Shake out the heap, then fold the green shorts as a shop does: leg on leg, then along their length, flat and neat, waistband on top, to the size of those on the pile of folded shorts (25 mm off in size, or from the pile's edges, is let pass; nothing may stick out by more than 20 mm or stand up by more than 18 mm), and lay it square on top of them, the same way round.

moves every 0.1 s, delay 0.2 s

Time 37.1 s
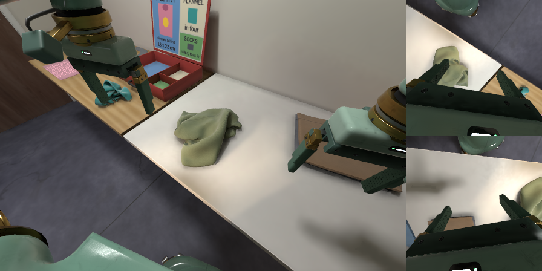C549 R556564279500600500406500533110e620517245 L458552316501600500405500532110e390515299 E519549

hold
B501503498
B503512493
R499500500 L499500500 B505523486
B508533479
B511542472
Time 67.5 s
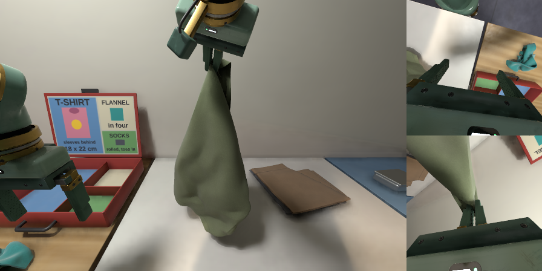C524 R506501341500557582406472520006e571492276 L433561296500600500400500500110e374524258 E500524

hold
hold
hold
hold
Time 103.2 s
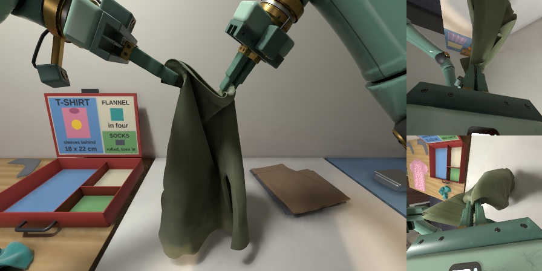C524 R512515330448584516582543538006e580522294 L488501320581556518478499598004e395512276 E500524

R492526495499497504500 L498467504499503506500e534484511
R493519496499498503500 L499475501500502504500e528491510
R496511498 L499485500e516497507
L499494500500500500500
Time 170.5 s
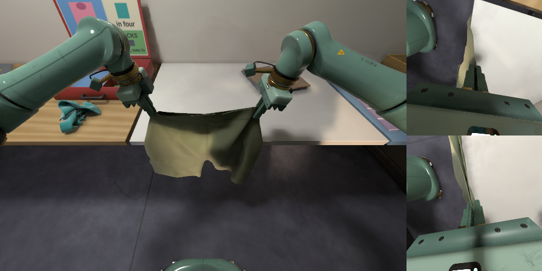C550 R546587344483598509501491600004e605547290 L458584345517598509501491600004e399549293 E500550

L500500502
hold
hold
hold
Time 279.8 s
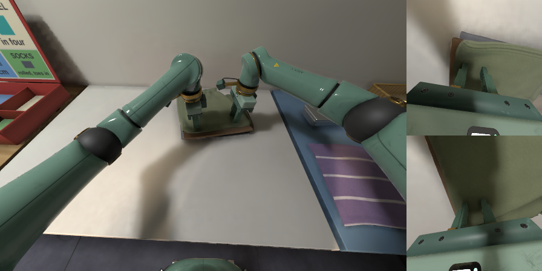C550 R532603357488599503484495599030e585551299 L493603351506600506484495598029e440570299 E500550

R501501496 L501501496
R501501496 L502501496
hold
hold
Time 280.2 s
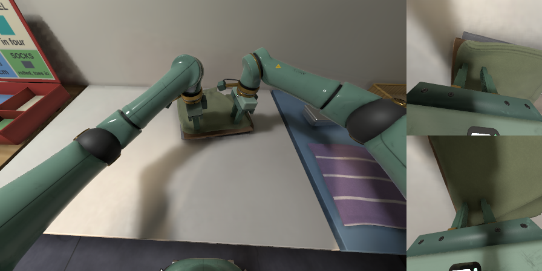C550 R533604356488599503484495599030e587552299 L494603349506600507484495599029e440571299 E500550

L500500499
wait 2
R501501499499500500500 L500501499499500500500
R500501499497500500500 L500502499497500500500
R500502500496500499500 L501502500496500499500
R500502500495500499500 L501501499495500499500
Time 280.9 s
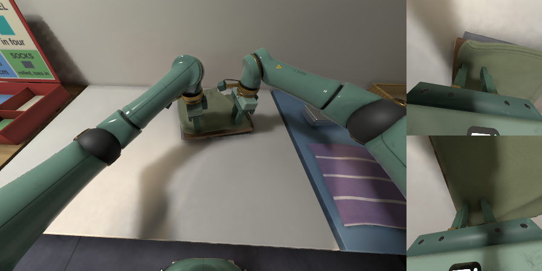C550 R533604356488599502484496599030e586551299 L493604349506600505484496599029e440570299 E500550

R500502499495500499500 L500501499495500499500
R500502499495500499500 L500502499495500499500
R500502498 L501502498
R501502497498500500500 L501502497498500500500
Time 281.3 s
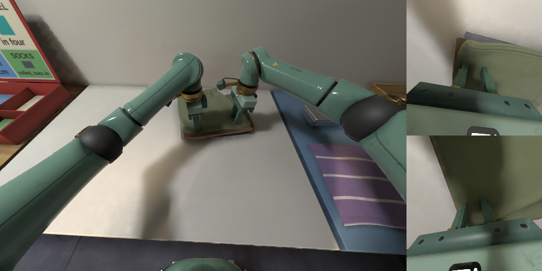C550 R533604356489599496484503599030e582550301 L494604349508600499484503599030e442568300 E500550

R501502496 L501502496
R501503496499500500497 L501503496
R501503495499500500509 L501503496
R501502495 L501502496
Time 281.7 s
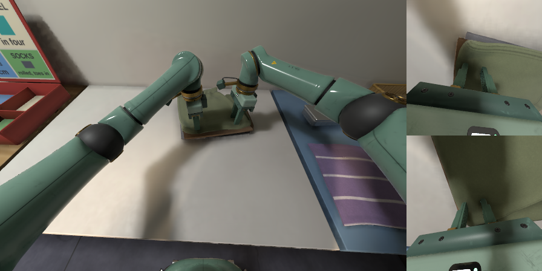C550 R533604355489599494484504599029e582550300 L494604349508600497484505599030e442568300 E500550

R501502495 L501502495
R500502495 L501502495
R500502496 L501502496
hold
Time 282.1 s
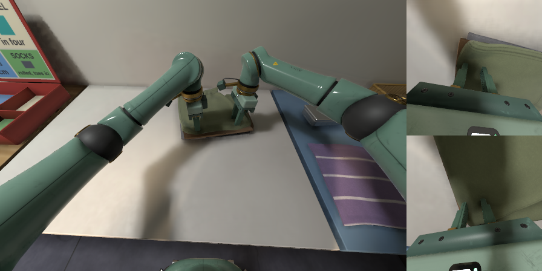C550 R533604354489599494483504599030e584550300 L494604347507600497484504599030e441569300 E500550

hold
hold
R501497498500501500500 L500497498500500500500
R501491498501501500500 L500491498501500500500
R501484498503500501500 L500485498504500499500
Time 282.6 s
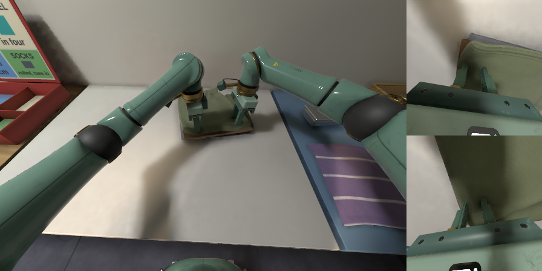C550 R533603353489599494484504599030e584550300 L494603347507600497484504599030e441568300 E500550

R502479497506500503500 L498480498507500499500
R504480494508500505500 L496480494509500499500
R507482492509499506500 L496482490510501499500
R510483488510499506500 L494484485511501499500
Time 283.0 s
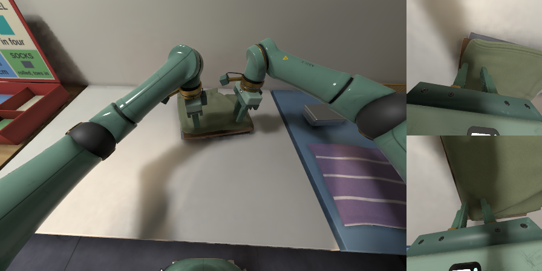C550 R534596352485599503484495599029e591548297 L493596346509599507484494599030e435567300 E500550

R512485485510500505500 L493485482511500499500
R512489486508500504500 L494489482508500499500
R510493489505499503500 L495493486506500499500e488503497
R505496494502500502500 L497497492e495503498
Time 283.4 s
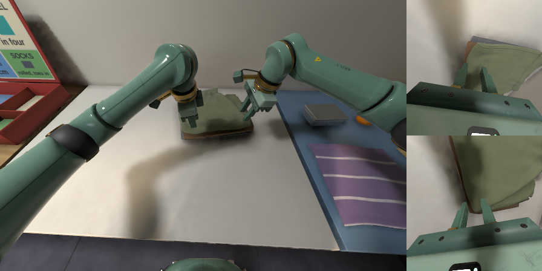C550 R538590347478596516485480597029e602549292 L491590340510597522484480597030e428567299 E500550

R501499497
hold
hold
R501502506497500498500 L496501505497500501497
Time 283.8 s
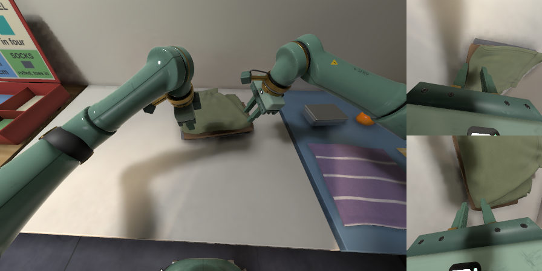C550 R540588345476595519485477596029e607550288 L490589337511596525484476596030e424568298 E500550

R503505513495500496495 L490504511494500502492
R504510518491500493500 L486510516491500503500
R505514520489501492496 L486515517489499504495
R504518517489501492500 L488519514489499504500
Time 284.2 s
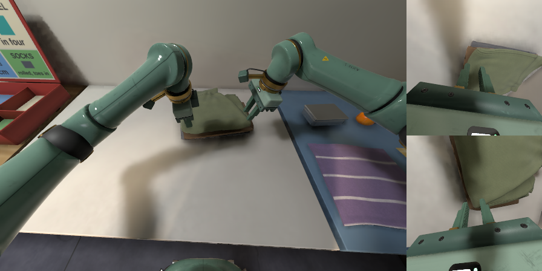C550 R541591350482598511484486598024e601548292 L486591341508598517485484598022e425567299 E500550

R502521512491501492500 L492521510491500503500
R501519507495500495500 L496519506495500502500
R500515503499500498500 L499515503e507512496
R500509501 L500508501
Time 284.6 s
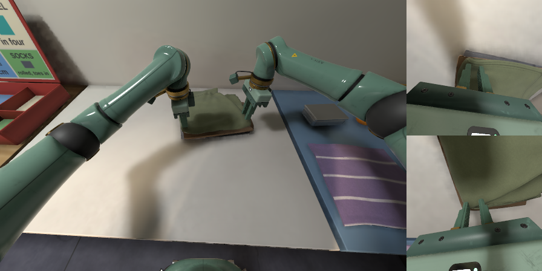C550 R543600356491600497484501599022e590546298 L482600346503600503484497599017e429567299 E500550

L500503500
hold
hold
hold
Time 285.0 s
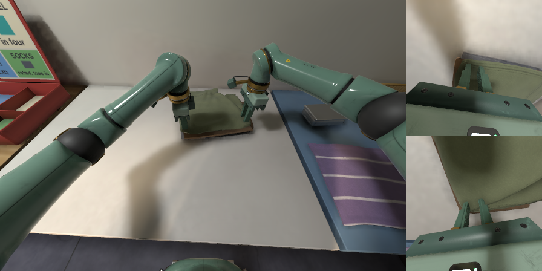C550 R543602356492600498484501599022e589548298 L482602347503600503484497599017e430570299 E500550

R500500499
R500502499 L500501500
R500502499
R500502500 L500501499
R500502500 L500501499
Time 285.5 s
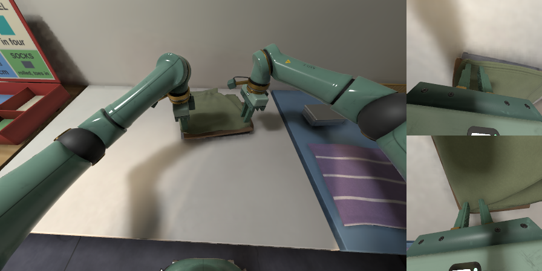C550 R543603356492600498484501599022e589548298 L482602347503600504484497599017e430570298 E500550

R499503499
R499503499 L500501500
R500502499 L500502500
R500502499
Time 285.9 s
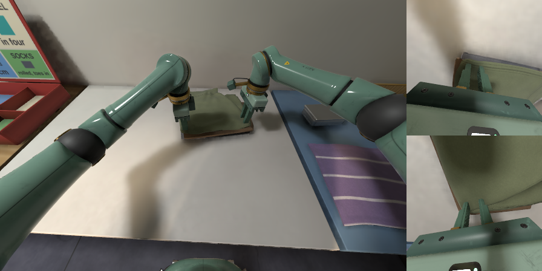C550 R542604356492600498484501599022e589549298 L482603347503600504484497599017e430570298 E500550

hold
L500500500
L500501500
R500502500
hold
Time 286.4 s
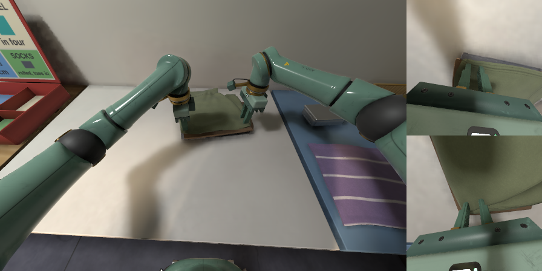C550 R542604356492600498484501599022e589549298 L483603347503600504484497599017e430571298 E500550

hold
L500501500
hold
L500501500
hold
R500502499 L500502500
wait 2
R500502498 L500502499
R501502497 L501502498
R501502497 L501501497
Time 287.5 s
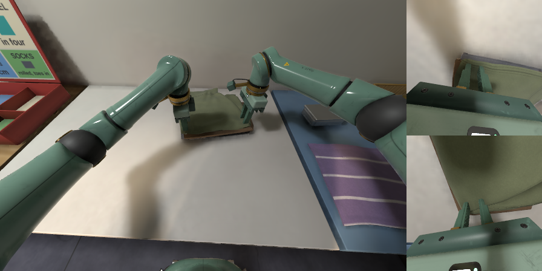C550 R542604356492600498484501599022e589549298 L483604347503600504484497599017e431571298 E500550

R501502496 L501502496
R501502496 L501502496
R501502496 L501501496
R501502496 L501502496
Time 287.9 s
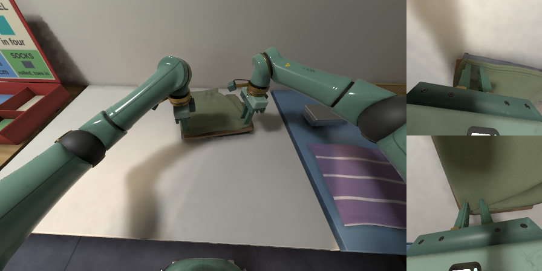C550 R543604355492600498484500599022e590549298 L483604346503600504484497599017e430571298 E500550

R502502495 L502502496
R502502495 L502502495
R502502496
R501502497 L501502497
